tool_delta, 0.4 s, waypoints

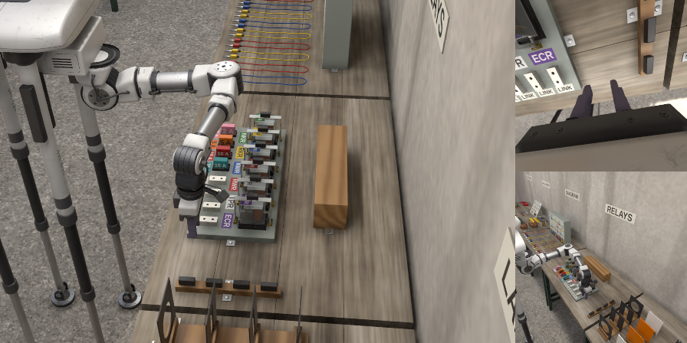R -178 1202 1250, -1 100 1, -9 1 -100, 34. Base. Camera 1312, -1 63 78, 100 1 0

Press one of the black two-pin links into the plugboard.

R496594514499500500500 B500500500
